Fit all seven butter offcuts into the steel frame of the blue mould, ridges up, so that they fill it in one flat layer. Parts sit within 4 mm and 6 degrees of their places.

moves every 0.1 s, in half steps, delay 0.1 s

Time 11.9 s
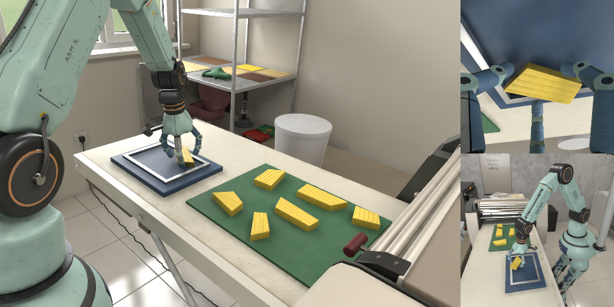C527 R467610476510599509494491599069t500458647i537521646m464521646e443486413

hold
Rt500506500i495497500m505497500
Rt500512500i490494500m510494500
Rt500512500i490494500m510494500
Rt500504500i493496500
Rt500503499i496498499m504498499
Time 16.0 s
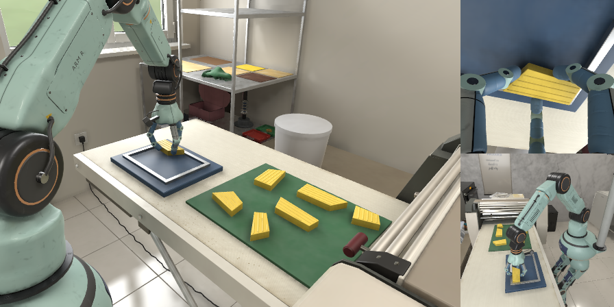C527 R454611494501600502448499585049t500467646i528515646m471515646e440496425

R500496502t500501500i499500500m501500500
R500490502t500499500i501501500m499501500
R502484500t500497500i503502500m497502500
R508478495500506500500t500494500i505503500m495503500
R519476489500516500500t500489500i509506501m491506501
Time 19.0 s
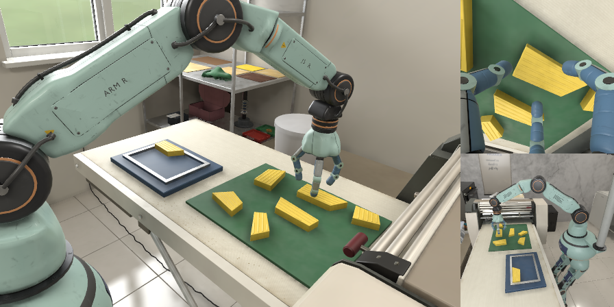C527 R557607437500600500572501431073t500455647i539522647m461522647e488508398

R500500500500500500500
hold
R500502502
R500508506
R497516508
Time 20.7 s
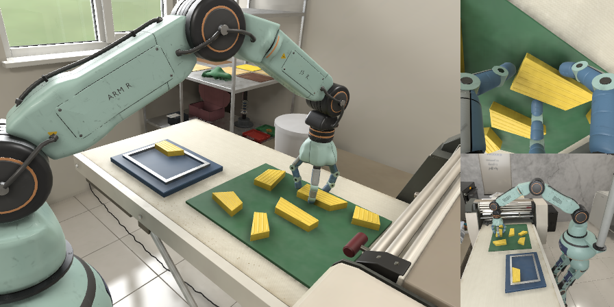C527 R557613438500600499572500431060t500463647i533519647m467519647e490511400

Rt500503499i495497499m505497499
Ri495497498m505497498
Rt500506499i493496498m507496498
hold
R500498500
R500488500t500504499
R498476500500498500500
R494464502500492500500
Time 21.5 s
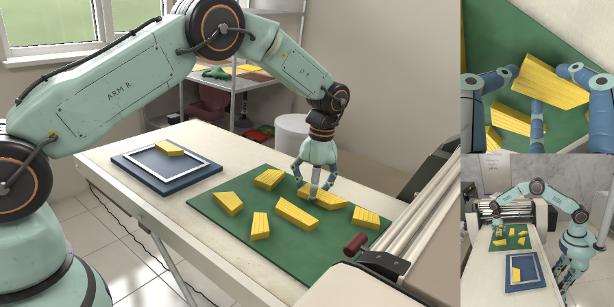C527 R557612438500600500572500431055t500465647i531518646m469517646e489511400

R485458507500484500500
R471462514500470500500
R456470521500454502500
R442484527500438502500
R429494533500424500500
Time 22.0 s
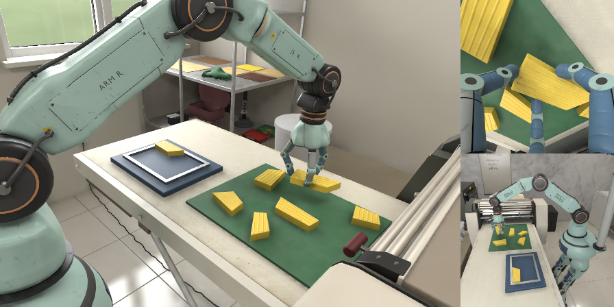C527 R549603441499600500589501454055t500466646i531517646m469517646e484503399

R421498536500418500500
R419500536500416500500
R419500536500414500500
R417498536500412502500
R417498538500412502500
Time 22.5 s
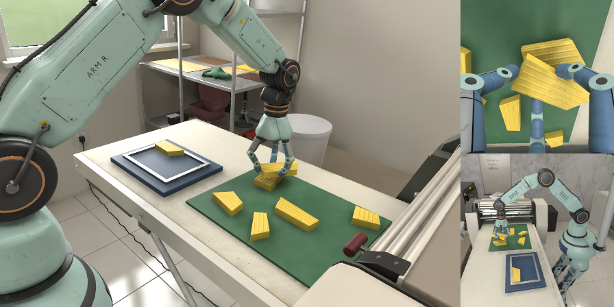C527 R527603451500600500595500531055t500466646i531517646m469517646e473494403

R419500538500414500500
R419500536500414500500
R417500536500412502500
R417498538500412502500
R417500538500412502500i494498499m506498499
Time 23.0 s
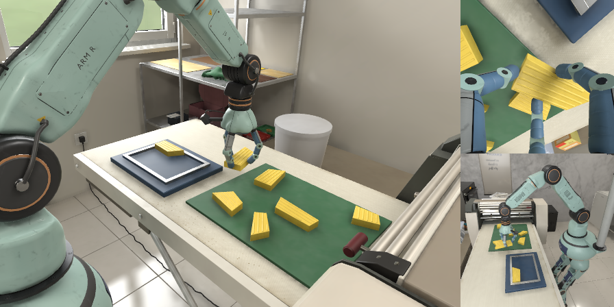C527 R505603460500600500543501590055t500466646i531517646m469517646e462489406

R417500538502412500500
R419498536502414500500
R421500534500416500500
R425504534500418502500
R436504529500432502500
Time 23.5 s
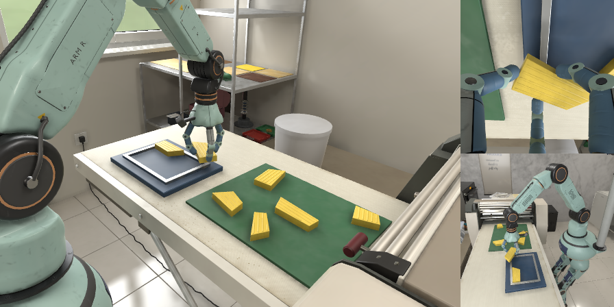C527 R483603470500600500463500593055t500466646i531518647m469518647e452486409

R450506522500446500500
R465506515502462500500
R479504510502478502500
R492502503500490502500
R498500500
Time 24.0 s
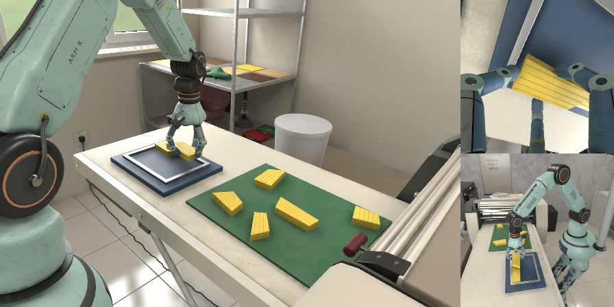C527 R473604475499600500431499573055t500466646i531518647m469518647e447487412

hold
hold
R502504494502502500500
R507510491504502500500
R505516492
R502518498
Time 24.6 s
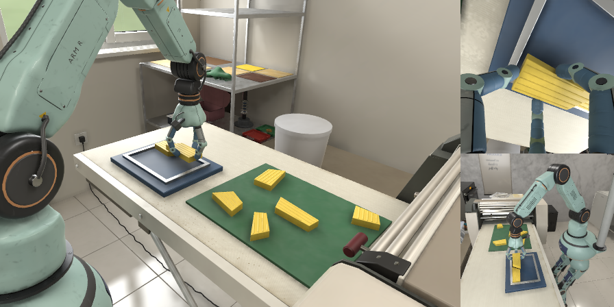C527 R473605474499600501431499573055t500466646i531518647m469518647e448486412

R500518500
R500516500
R500512498
R500508500
R504504502
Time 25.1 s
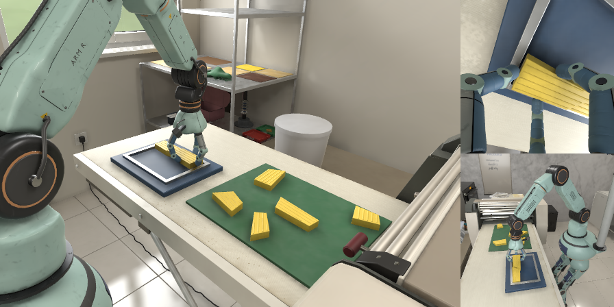C527 R473610473499600501431498573055t500466646i531518647m469518647e449488414

R506502504
R506500504
R506500504
hold
hold
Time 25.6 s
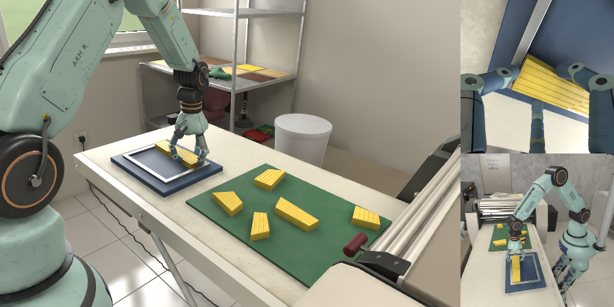C527 R474610474499600501431498573054t500466646i531518647m470518647e450489415

R502498500t500502500i495499499m504498499
R502494500t500501500i498500500m501499500
R502490500t500499500i501500500m499501500
R502484500t500497500i503501500m497502500
R504478496500506500500t500494500i504502500m495503500
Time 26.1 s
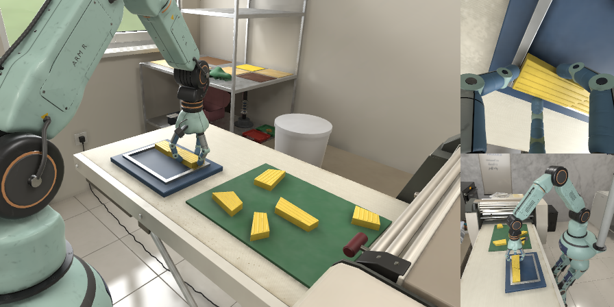C527 R475609474499600502431498573055t500466647i532518647m469518647e449489414

R511476491500516500500t500493500i505503500m494503500
R522478480500530500500
R532484470500544500500t500497500i502502500
R543490459500560502500
R552496450500574502500
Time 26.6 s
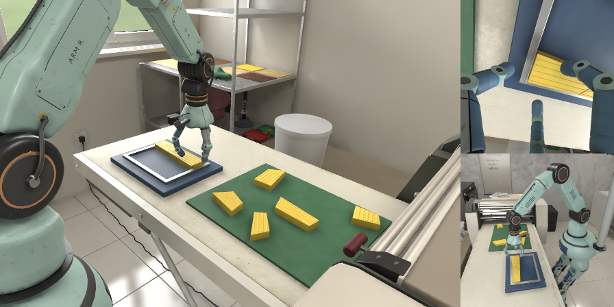C527 R479604470499600502448498585068t500458646i537521647m464521647e450485410

R558500446500580500500
R560500447500584500500
R561500445500586500500
R561500443498586500500
R561500445498584502500
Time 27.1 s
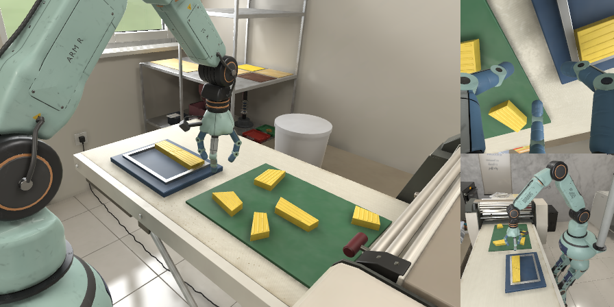C527 R495603456500600503521498598069t500458646i537521647m463521647e456483403

R561502445500584502500
R561502445500584500500
R561500445500584500500
R561500445498586500500
R563500443498586502500
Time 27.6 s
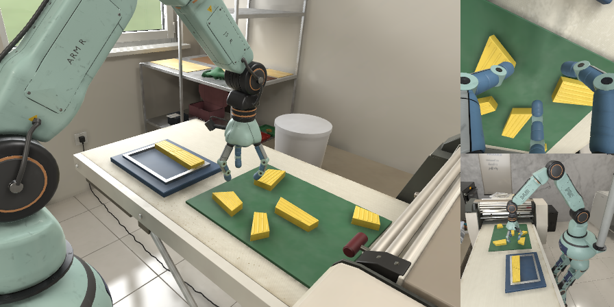C527 R511603441500600502584499554069t500458646i537522647m463521647e462483397

R563500445500586500500
R561500443500586500500
R556502446500580502500
R556506450498578502500
R547510458498566500500
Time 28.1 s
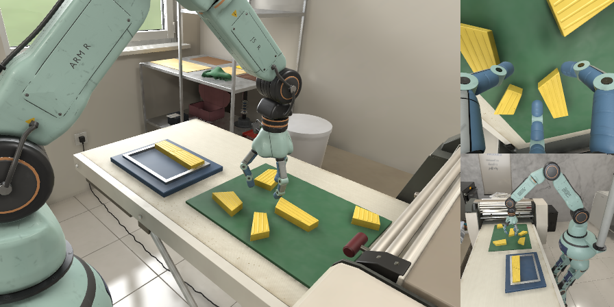C527 R527604426499600501598501478069t500458646i537522647m463521647e470486391

R537512465498554500500
R526510476500536500500
R515508485500522500500
R506504494
hold
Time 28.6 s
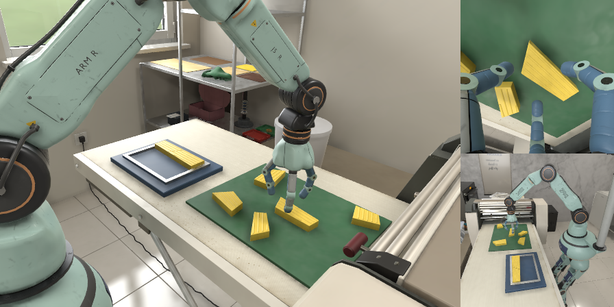C527 R536606418499600500579501438069t500458646i537522647m463521647e476489389

hold
R498508504500500498500
R498518506
R498524506498500498500
R498528504
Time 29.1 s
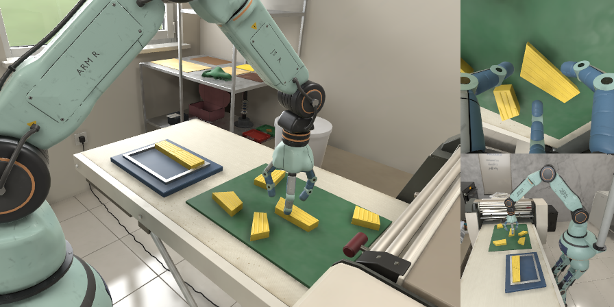C527 R536608419500600500578500437069t500458646i537522647m463521647e477490390

R498524500
R500516498
hold
R500502500
hold
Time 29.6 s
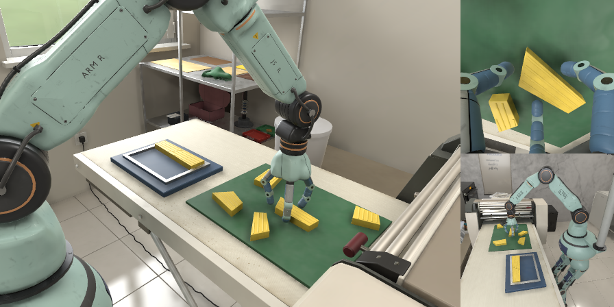C527 R536613419500600499578499437069t500458646i537522647m463521647e478492391

hold
Rt500512500i490494500m510494500
Ri489494500
Rt500512500i489494500m511494500
Rt500501499i498498499m502499499
Rt500504499i495496498m505497498
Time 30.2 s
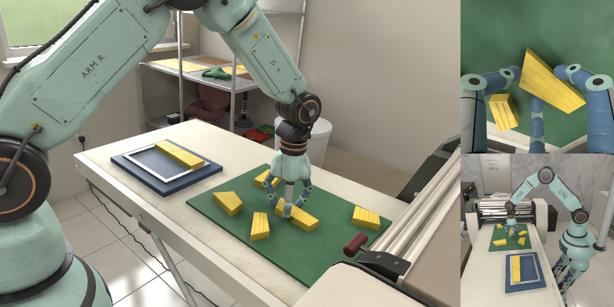C527 R536613419500600499578499437048t500469647i528517647m472516647e479492391

hold
Rt500505499i494497498
Rm505498499
R500494500
R500484500
R496470502500498500500
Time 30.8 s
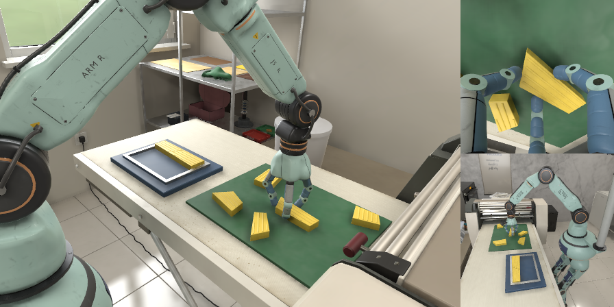C527 R536613419500600499578499437046t500470646i528516646m473515646e478492391

R489460507500490500500
R479458514500478500500
R464466521500464500500
R447478532500448500500
R433490541500434502500
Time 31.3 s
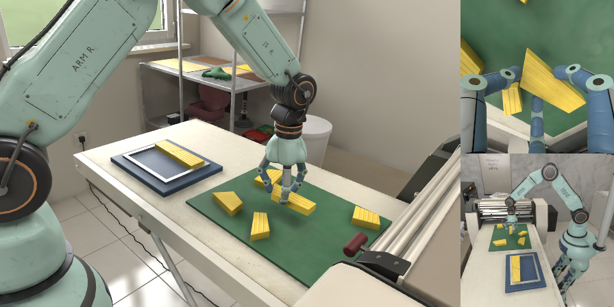C527 R532604422501600500587499450046t500470646i528516646m473515646e472486390

R424496548500422502500
R420500550500418500500
R418500550500418500500
R418500552500418500500
R418500552500416502500
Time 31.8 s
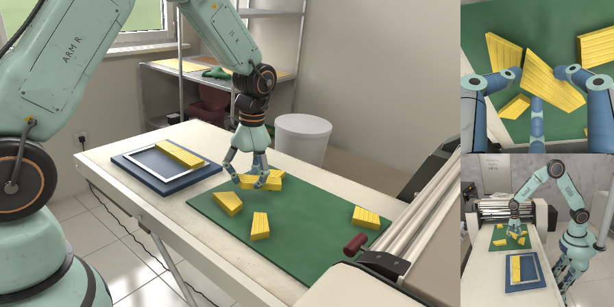C527 R511603434501600500598499519046t500470646i528516646m473515646e462481393

R418500550500416502500
R418500550500418502500
R416500550502418500500
R416498550502416500500
R418498550500418502500
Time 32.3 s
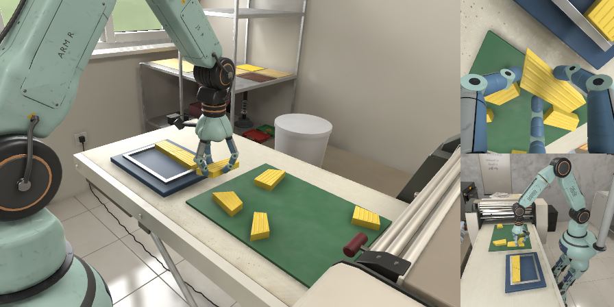C527 R489603447500600500556500583046t500470646i528516646m473515646e452479398

R418500552500416502500
R418500552500416502500
R418500550502418500500
R418500550502418500500i495496498m504499499
R418500550500418502500
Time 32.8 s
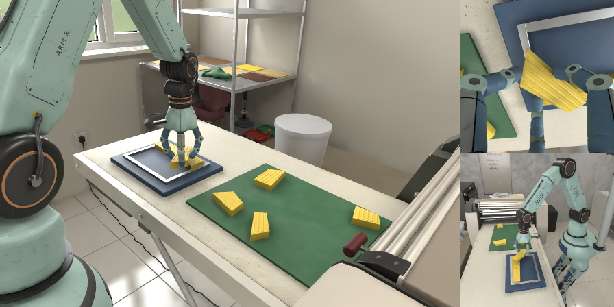C527 R467603461500600500482500598046t500470646i528516646m473515646e444479403

R420502548500420502500
R428504542500428502500
R441506535502440500500
R458506527502456500500
R475504516500472502500
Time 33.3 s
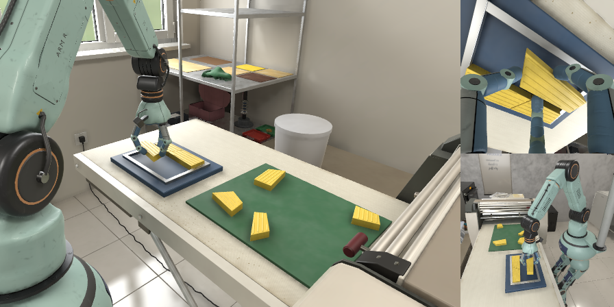C527 R447604473499600500423500564046t500470646i528516646m474515646e436482410

R485504509500486502500
hold
hold
hold
R502504494504500500500
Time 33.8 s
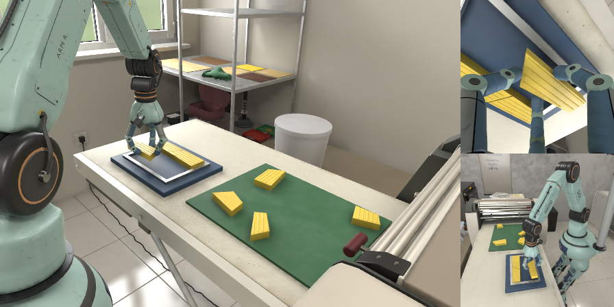C527 R443604475499600500415499553046t500470646i528516646m474515646e435483412

R505508488508500499500
R503514490
R502518494
R502518500
R500516500
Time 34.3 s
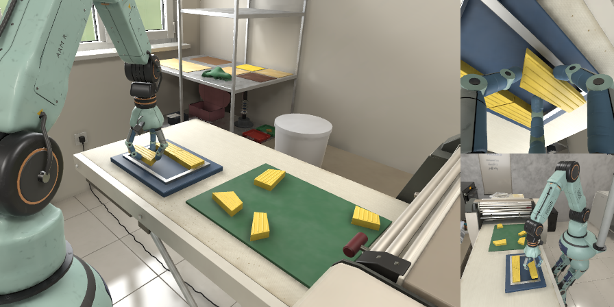C527 R443608473499600503415498553046t500470646i528516646m474515646e435482412

R500512500
R500508500502500500500
R498504500
R494502500
R492500499
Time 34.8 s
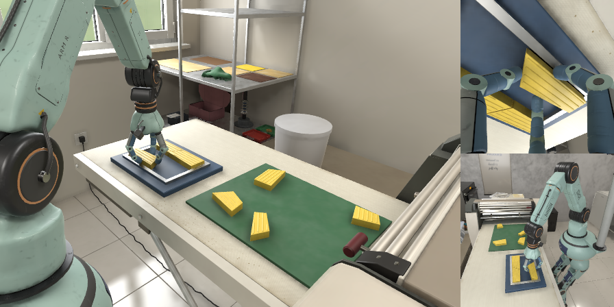C527 R443610473499600504415497553046t500470646i528516646m474515646e436484413

R494500500
hold
hold
R498498500t500502500i497499500m502500500
R498494500t500500501i500501500m501500500
R498490500t500498500i502501500m498501500
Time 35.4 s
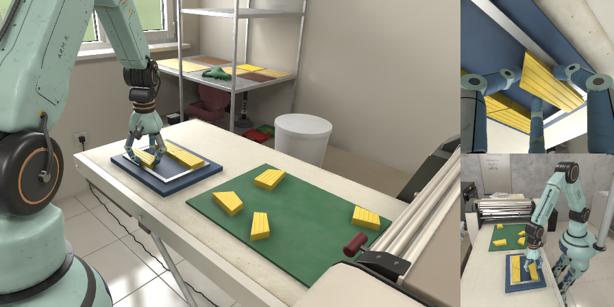C527 R442610473499600504415497553046t500470646i528515646m473515646e435483413

R500484500t500496500i504502500m496502500
R508478499500506500500t500489499i509505500m490506500
R522474496500512500500t500487500i510506500m489507500
R545478490500524500500
R568484483498536500500i504503500
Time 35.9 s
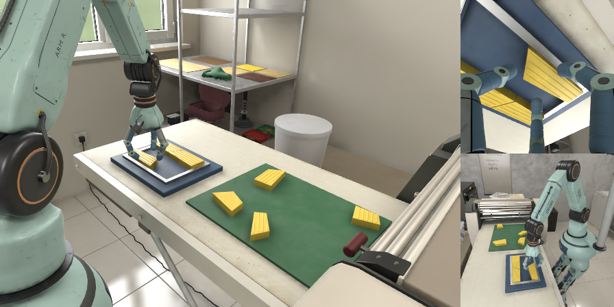C527 R444606473500600504417497556064t500460646i535519646m466519646e436481410

R592492477498548502500
R610496475500558502500
R621500471500564500500
R625500470498566500500
R623500470498566500500
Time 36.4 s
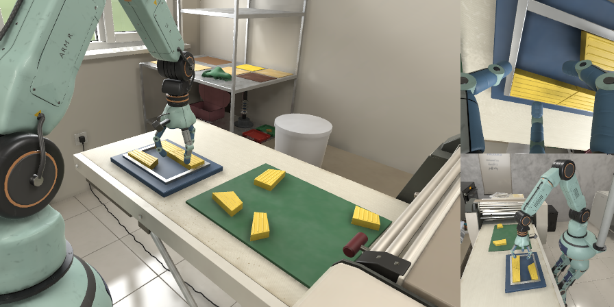C527 R470603467500600504452497588074t500455647i539522646m461522646e445481406

R627500470498568500500
R625500470498566500500
R625502470498566500500
R623504470498564500500
R615506471498560500500
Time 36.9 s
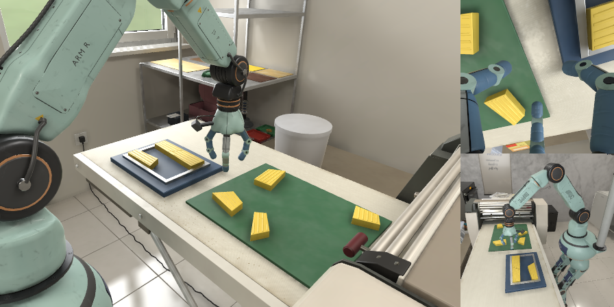C527 R503603459500600501513499599074t500455647i539522646m461522646e460487405

R598510476498552500500
R576512482498542500500
R551510488498528498500
R531508492498516498500
R514504497500508500500
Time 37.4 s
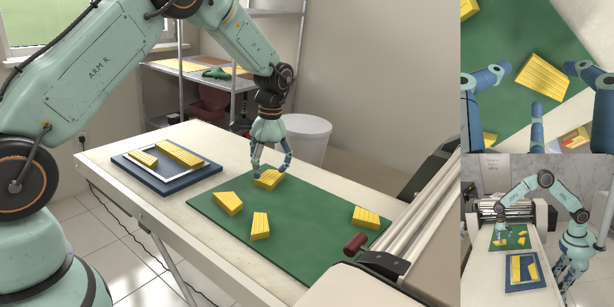C527 R527606453500600499554501584074t500455647i539522646m461522646e473496405

hold
hold
hold
R498508504500498498500
R498518506
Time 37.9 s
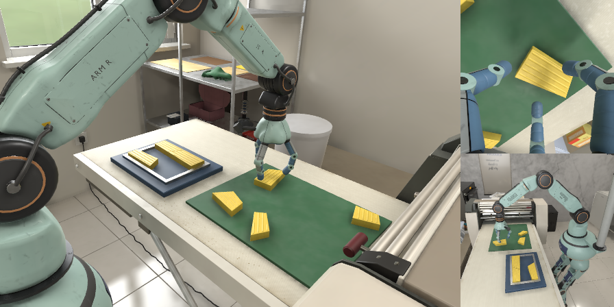C527 R529606453500600499557501582074t500455647i539522646m461522646e474497405

R500526504
R500530502
R500524502
R500516502
hold
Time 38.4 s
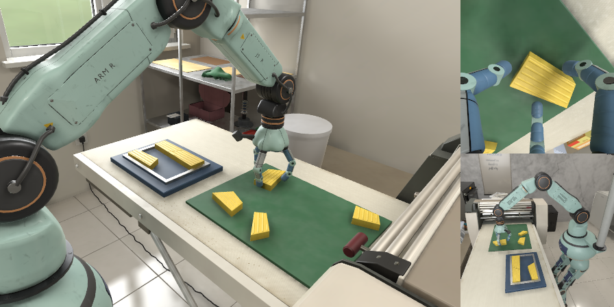C527 R529612454500600499556500583074t500455647i539522646m461522646e475500407

hold
hold
Rt500512500i490494500m510494500
hold
Rt500512500i490494500m510494500
Rt500502499i497499499m503499499
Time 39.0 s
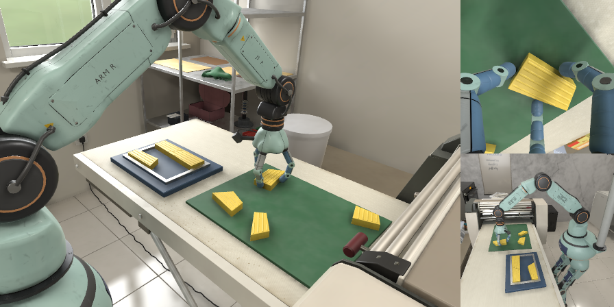C527 R529613454500600500556500583060t500463647i533519647m467519646e475501407

Rt500503498i495497498m505497498
hold
Rt500503499
Ri496498499m504498499
R500494500
R500484500
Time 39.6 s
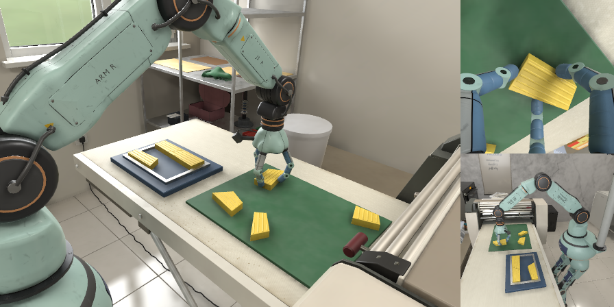C527 R529613454500600499556500583056t500464646i531517646m469518646e475501407

R494470500500496500500
R486460501500492500500
R468458503500482500500
R448466504500468500500
R425478506500456500500
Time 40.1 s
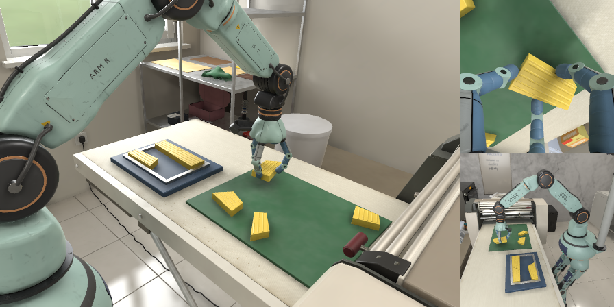C527 R525606454500600500550500586056t500464646i531517646m469518646e471495405

R405490511500444500500
R389496513500434500500
R383500513500430500500
R381500513500428502500
R381500513498428502500
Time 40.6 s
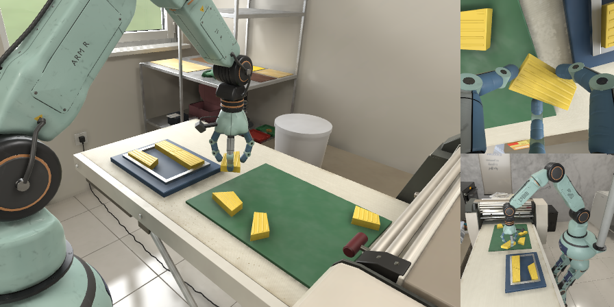C527 R500603456501600500499500600056t500464646i531517646m469518646e458485404

R381500511498430500500
R383502511500432500500
R397504510500440502500
R415506509500450502500
R439506507500464502500
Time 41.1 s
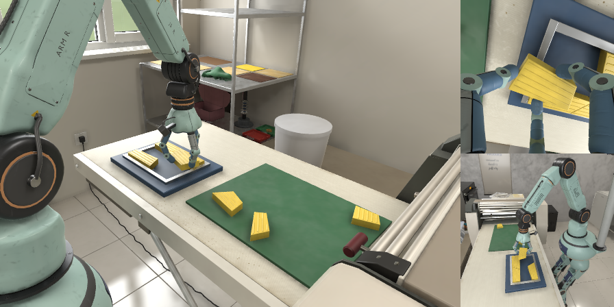C527 R469603459501600500440501580056t500464646i531518646m469518646e444479403

R462506503500476502500
R480504502500488502500
R492500501500496502500
hold
hold
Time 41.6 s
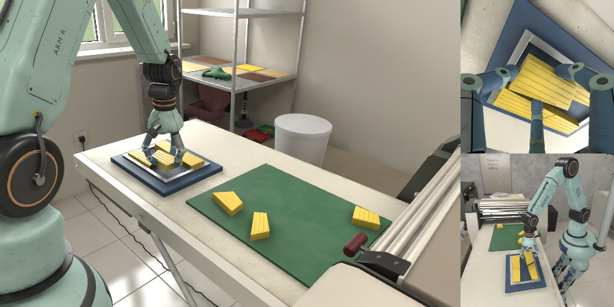C527 R459605460500600500425500566056t500464646i531518646m469518646e441478404

hold
R502506496502502500500
R504510494
R502514496502502500500
R502516498
